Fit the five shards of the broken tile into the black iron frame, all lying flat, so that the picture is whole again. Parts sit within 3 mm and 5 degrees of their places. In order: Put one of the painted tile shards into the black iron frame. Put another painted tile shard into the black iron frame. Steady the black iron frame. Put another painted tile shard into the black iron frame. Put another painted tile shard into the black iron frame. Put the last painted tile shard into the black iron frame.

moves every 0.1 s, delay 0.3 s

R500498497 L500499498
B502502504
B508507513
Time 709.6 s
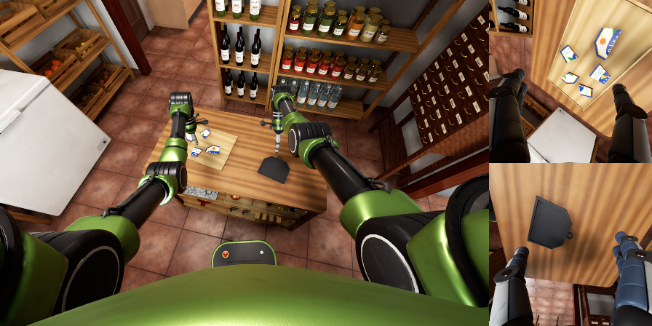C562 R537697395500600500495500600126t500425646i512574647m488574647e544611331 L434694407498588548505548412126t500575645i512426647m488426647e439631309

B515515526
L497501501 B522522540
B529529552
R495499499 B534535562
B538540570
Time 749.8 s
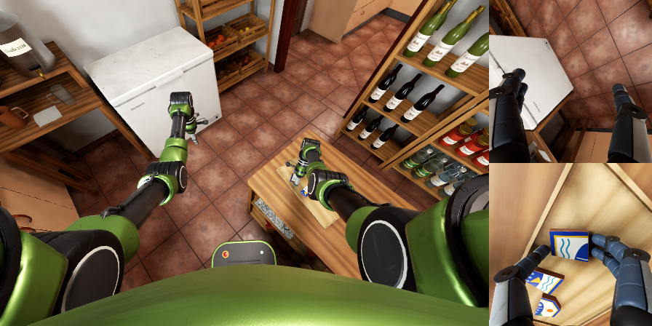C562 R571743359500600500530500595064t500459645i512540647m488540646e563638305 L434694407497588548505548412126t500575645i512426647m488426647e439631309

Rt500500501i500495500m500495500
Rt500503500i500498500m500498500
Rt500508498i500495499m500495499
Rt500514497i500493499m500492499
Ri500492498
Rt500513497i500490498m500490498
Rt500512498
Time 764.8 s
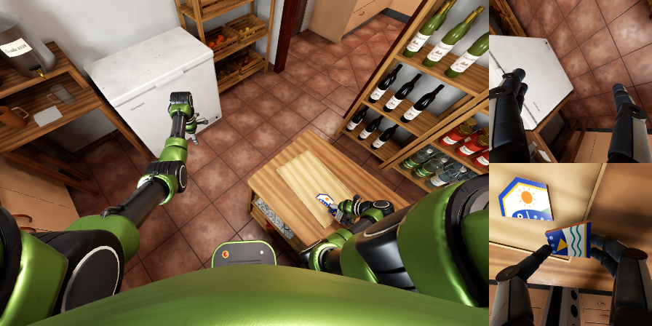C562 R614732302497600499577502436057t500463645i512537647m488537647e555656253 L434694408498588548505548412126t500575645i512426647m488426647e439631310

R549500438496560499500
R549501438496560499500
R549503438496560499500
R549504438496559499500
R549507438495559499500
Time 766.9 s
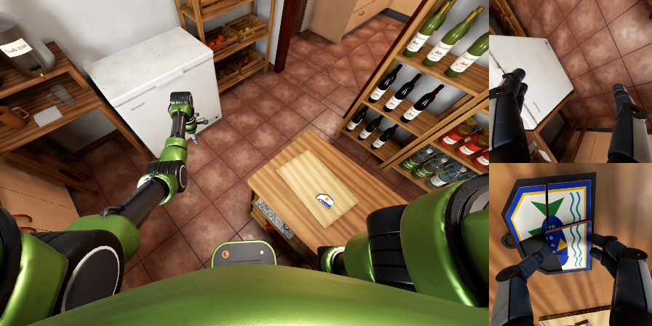C562 R658738246494600496412493452057t500463645i512537647m488537647e565655251 L434694408497588548504548412126t500575645i512426647m488426647e439631310

hold
hold
hold
hold
Rt500506499i500495499m500495499
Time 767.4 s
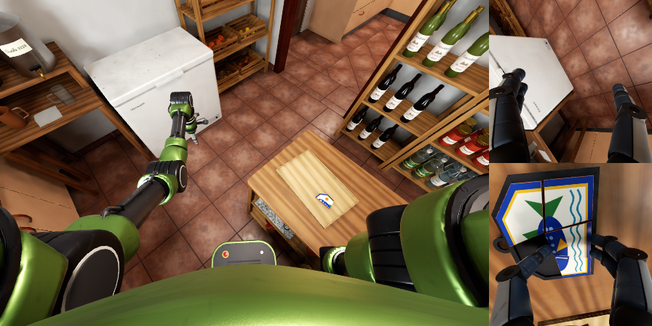C562 R658742247493600496412492452057t500463645i512537647m488537647e566655250 L434694408497588548504548412126t500575645i512426647m488426647e439631310

Rt500501500i500499500m500500501
Rt500498500i500502500m500502500
Rt500497500i500503500m500503500
Rt500496500i500504500m500503500
Ri500503500m500503500
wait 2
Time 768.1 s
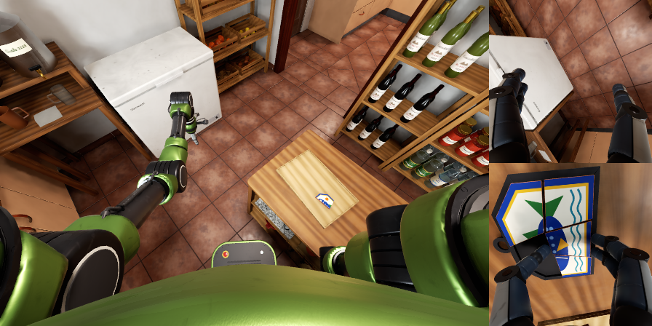C562 R658742247493600496412492452062t500460645i512539647m488539647e566655250 L434694408497588548504548412126t500575645i512426647m488426647e439631310

R498499498
R496499497
R495499496
R495500496
R495500497
hold
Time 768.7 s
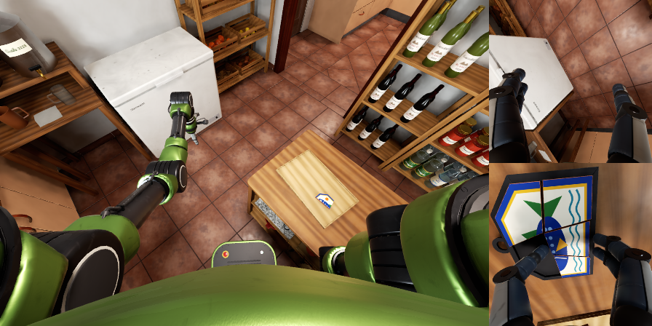C562 R658742246493600496412492452067t500458645i512541647m488541647e566655250 L434694408497588548504548412126t500575645i512426647m488426647e439631310

R498498499
R500495499
R501489500
R501482500
R501481500
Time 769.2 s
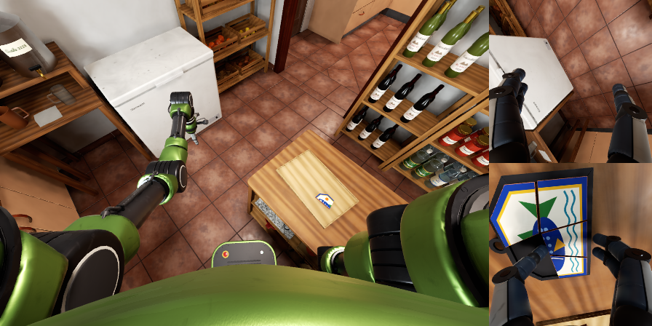C562 R657742246494600496412493452068t500456645i512541647m488541647e565655250 L434694408497588548504548412126t500575645i512426647m488426647e439631310

hold
hold
hold
hold
hold
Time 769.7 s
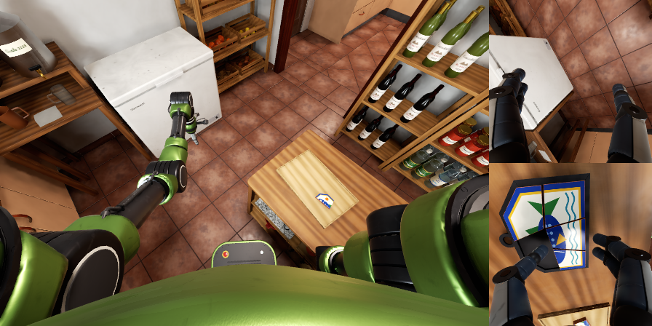C562 R657736246494600496412493452067t500457645i512541647m488541647e563655251 L434694408497588548505548412126t500575645i512426647m488426647e439631310

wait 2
R494493509501492500500t500492500i500509500m500509499
R488488520501484500500t500483500i500517500m500517499
R478486535502474500500t500480500i500520500m500520500
R470488546503467500500
R465491554503462500500
R463493558504459500500
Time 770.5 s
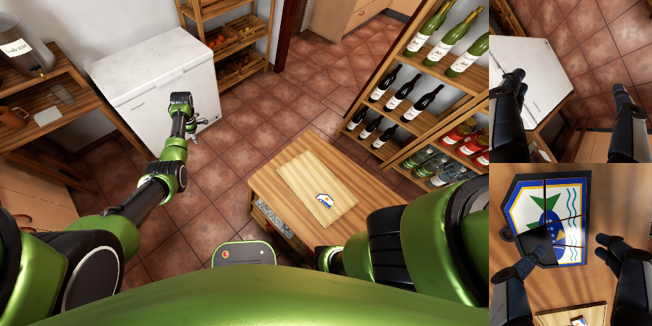C562 R656735248494600496415493447081t500450646i512549647m488548647e562655251 L434694408497588548504548412126t500575645i512426647m488426647e439631310

R463495559504458500500
R462496560504458500500
R463497560504458500500
R462499560503458500500
R463500560503458500500
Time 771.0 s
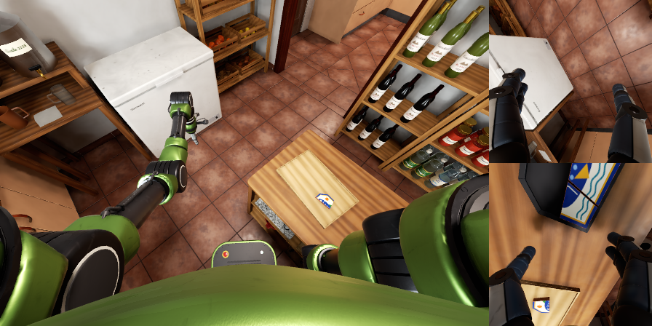C562 R644731268495600497450495414109t500436645i512562647m488562647e554656252 L434694408497588548505548412126t500575645i512426647m488426647e439631310

R462501560503458500500
R462502560503458500500
R462503560503458500500
R463505560502458500500
R463507560502458500500
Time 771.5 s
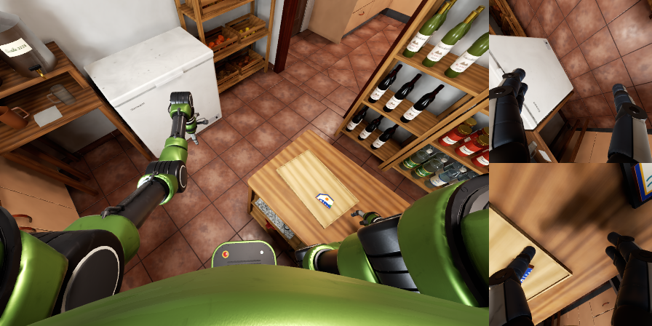C562 R630731291498600498504498400109t500436645i512563647m488562647e551656252 L434694408497588548504548412126t500575645i512426647m488426647e439631310

R463510560502458500500
R464513558502460500500
R471515547502466500500
R479516533502474500500
R488511518501484500500
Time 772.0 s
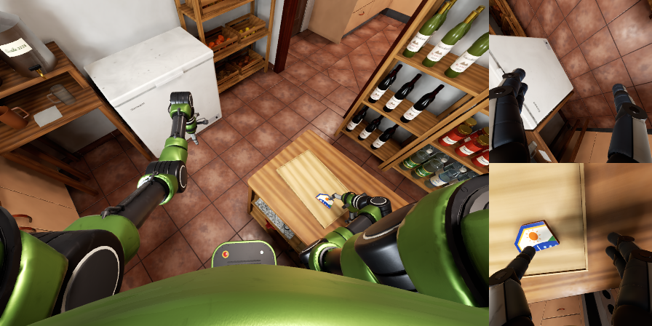C562 R616733315500600498556499417109t500436645i512563647m488562647e556656254 L434694408497588548504548412126t500575645i512426647m488426647e439631310

R494506508
R497502502
hold
hold
hold
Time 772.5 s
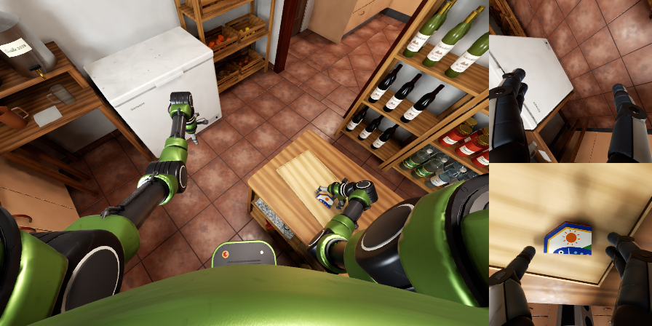C562 R608738327500600500580499440109t500436645i512563647m488562647e562655261 L434694407497588548504548412126t500575645i512426647m488426647e439631310

R497505500501499500500t500505500i500496500m500496500
R495510500
R494514500t500505500i500496500
R496513500500499500500t500505500i500496500m500496500
R498509500t500505500i500496500
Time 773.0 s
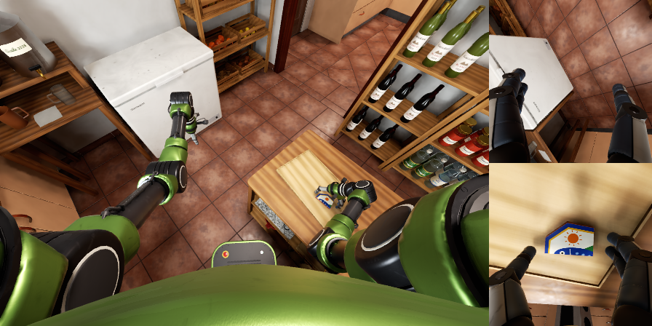C562 R607739328500600500581500442105t500438645i512561647m488561647e562655261 L434694407497588548505548412126t500575645i512426647m488426647e439631310

Rt500506500i500496500m500496500
Rt500506500i500495500m500496500
Rt500506500i500495500m500496500
Rt500506500i500495500m500496500
Rt500505500i500495500m500496500
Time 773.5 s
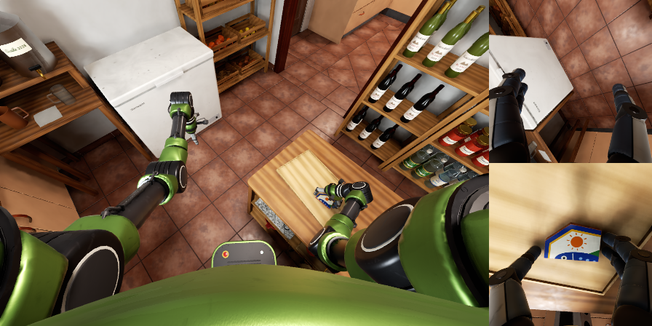C562 R606743328500600500582500443092t500446645i512555647m488556647e563655262 L434694407497588548504548412126t500575645i512426647m488426647e439631310

Rt500501500i500501500m500496500
Rt500501500i500499500m500501500
Rt500506500i500496500m500497500
Rt500511500i500491500m500494500
Rt500514499i500489500m500490500
hold
Rt500514499i500488500m500489500
hold
R500498499
R500493499
R501486498
R506480491500501500500
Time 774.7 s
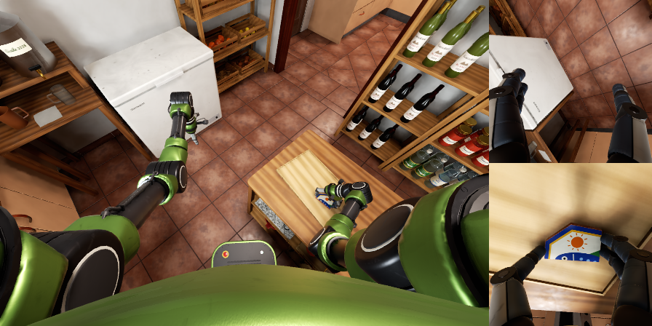C562 R606743328500600500582500443081t500453645i512551646m488551647e563655262 L434694407497588548504548412126t500575645i512426647m488426647e439631310

R515477481
R527478467499503499500
R537481455499503499500
R544485446498504499500
R547487443498504499500
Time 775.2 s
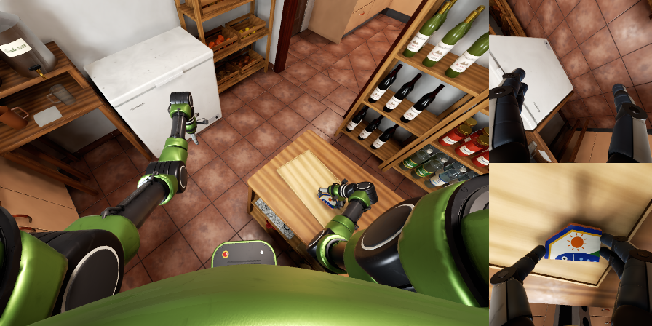C562 R609738325500600500581500442081t500453645i512551646m488551647e562655260 L434694407497588548505548412126t500575645i512426647m488426647e439631310

R549490441498504498500
R550492441498504498500
R549495440498504498500
R550496440498504498500
R550497440498504498500
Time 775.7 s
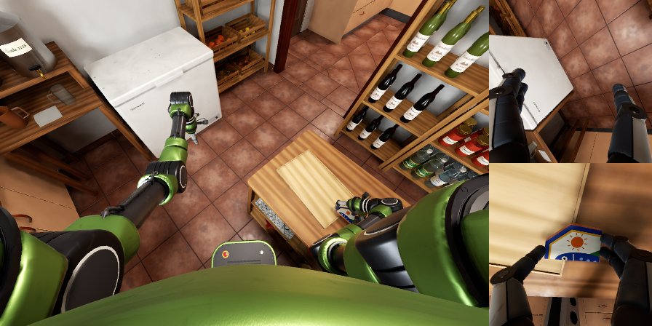C562 R626732305501600499578498438081t500453645i512551646m488551647e563655258 L434694407498588548504548412126t500575645i512426647m488426647e439631310

R550499440
R549500440498503498500
R549502440498504498500
R549506440498504498500
R547509443498504498500
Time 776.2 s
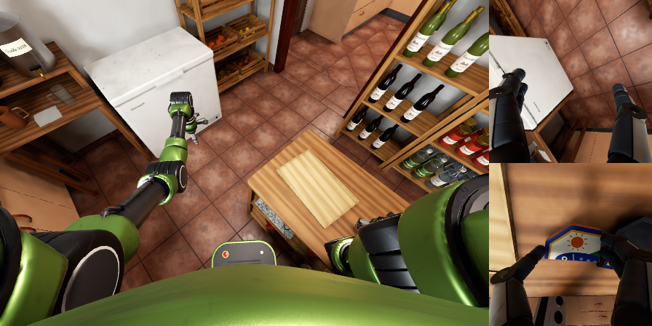C562 R645732283503600497575496434081t500453645i512551646m488551647e573653257 L434694408497588548504548412126t500575645i512426647m488426647e439631310

R538513453
R526514466499502499500
R514510481
R506505490
hold
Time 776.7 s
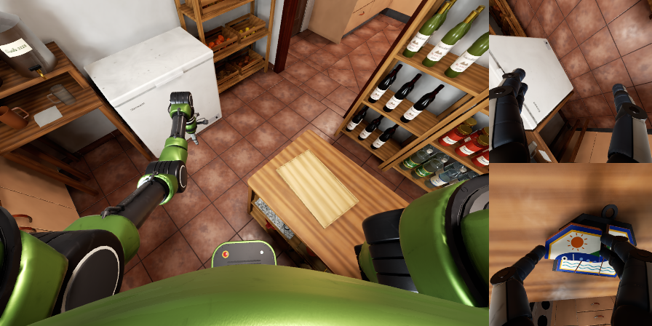C562 R663735262505600495572493431081t500453645i512551646m488551647e591647253 L434694408497588548504548412126t500575645i512426647m488426647e438631310

hold
hold
hold
hold
R500500498500501500500
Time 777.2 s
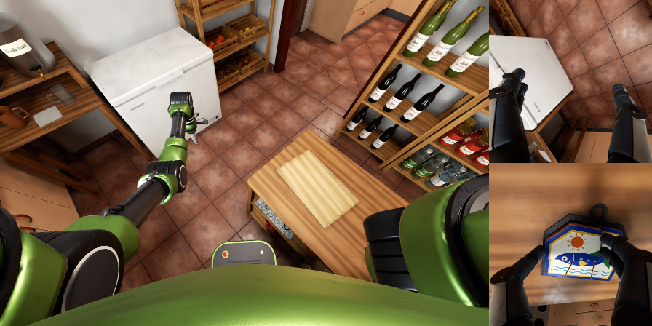C562 R665738259505600495571493430081t500453645i512551646m488551647e597644251 L434694408497588548505548412126t500575645i512426647m488426647e438631310

R500501498
hold
R499501498
R499503498
R499506499
R499506499
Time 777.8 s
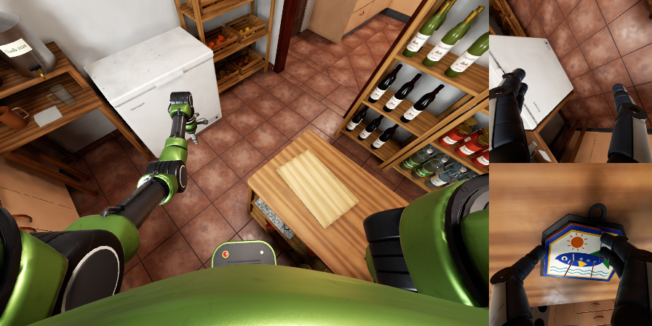C562 R666738258505600495571493430081t500453645i512551646m488551647e597644251 L434694408497588548504548412126t500575645i512426647m488426647e438631310

hold
hold
hold
hold
hold
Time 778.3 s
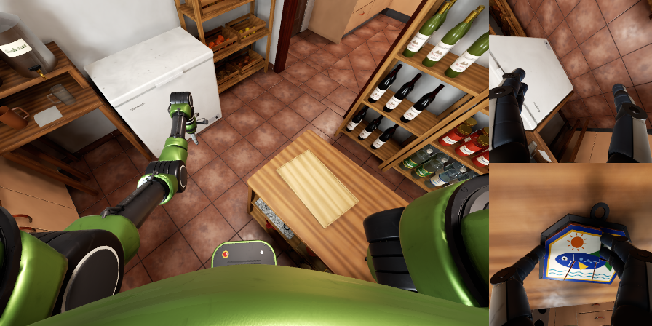C562 R666740258505600495571493430081t500453645i512551646m488551647e599643251 L434694408497588548504548412126t500575645i512426647m488426647e438631310

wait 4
R499499500
hold
hold
hold
Rt500510499i500491500m500492500
R499499499t500503500i500497500m500497500
Rt500499500i500501500m500501500
Rt500498500i500502500m500502500
Rt500497500i500503500m500503500
Rt500497500i500504500m500504500
Rt500495500i500501500m500501500
Ri500499500m500498500
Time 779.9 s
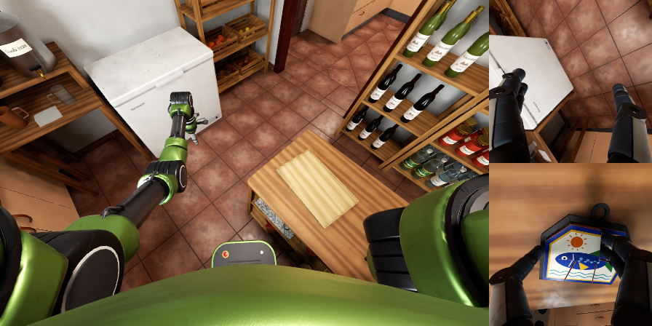C562 R666740258505600495571493430084t500451645i512553646m488553647e599643251 L434694408497588548504548412126t500575645i512426647m488426647e438631310

Ri500498500
R499494499m500498500
R499489499
R499484499
R499483499
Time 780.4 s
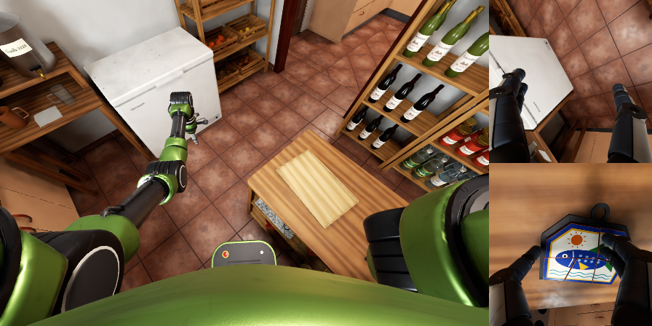C562 R666740258505600495571493430090t500446645i512554646m488553647e599643251 L434694408497588548504548412126t500575645i512426647m488426647e438631310

R499486499
hold
hold
hold
hold
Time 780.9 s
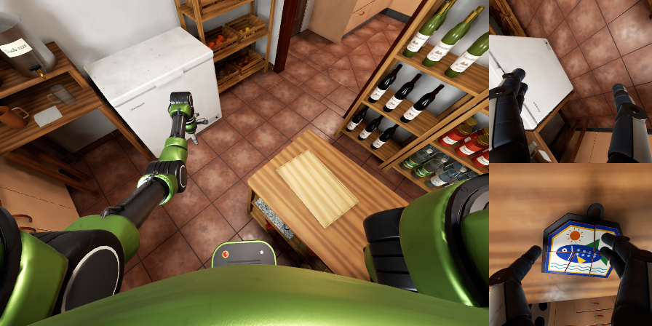C562 R666735258505600495571493430090t500446645i512554646m488553647e596645251 L434694408497588548504548412126t500575645i512426647m488426647e438631310

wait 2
R498490499500500496500t500492500i500507500m500508500
R496479499500500492500t500488501i500515500m500516500
R492466499501500487500t500481501i500516501m500517501
R487457498501500484500
R481452498501500482500t500491500i500507500m500507500
R477451498501500481500t500497499
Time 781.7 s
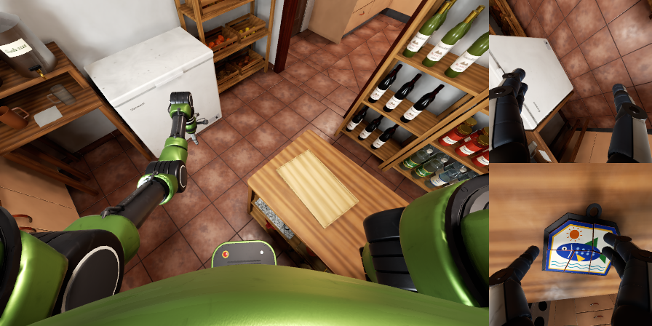C562 R665733258508600495570491430103t500440645i512560647m488560647e592647251 L434694408497588548504548412126t500575645i512426647m488426647e438631310

R474451498501500481500m500502499
R472454498501500481500
R475462498501500484500
R479471498501500488500
R487482499500500492500
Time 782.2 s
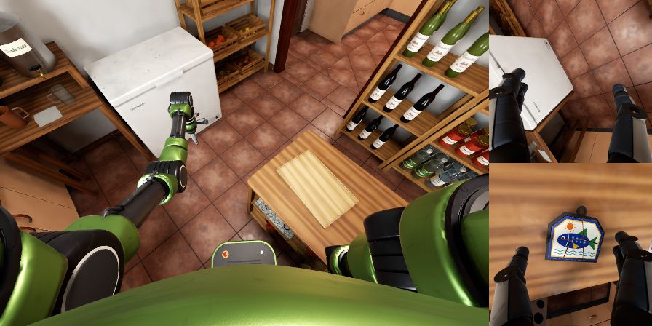C562 R660716258530595496567476429126t500425646i512574647m488574647e569654251 L434694408497588548505548412126t500575645i512426647m488426647e439631310

R493491499500500496500
hold
hold
hold
hold
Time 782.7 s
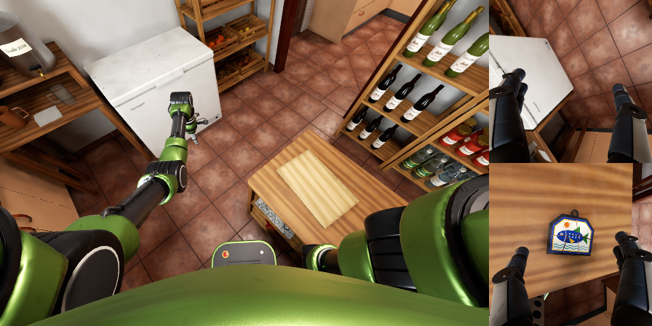C562 R653705258545589497562466429126t500425645i512574647m488574646e554656252 L434694408497588548505548412126t500575645i512426647m488426647e439631310

hold
hold
hold
hold
hold
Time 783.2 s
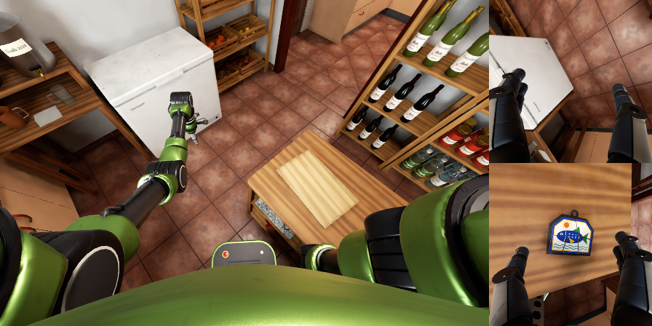C562 R653705258545589497562466429126t500425645i512574647m488574646e553656252 L434694408497588548504548412126t500575645i512426647m488426647e439631310

hold
hold
hold
hold
hold
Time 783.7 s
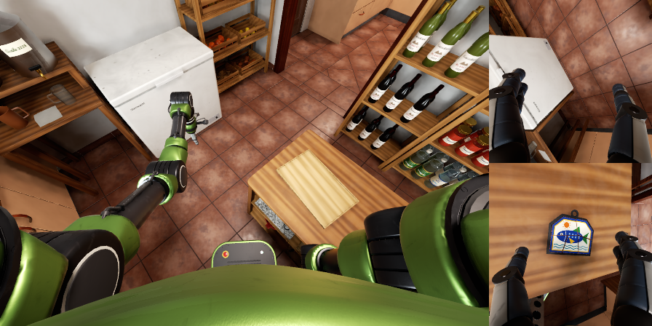C562 R653705258545589497562466429126t500425645i512574647m488574646e553656252 L434694408497588548505548412126t500575645i512426647m488426647e439631310

done
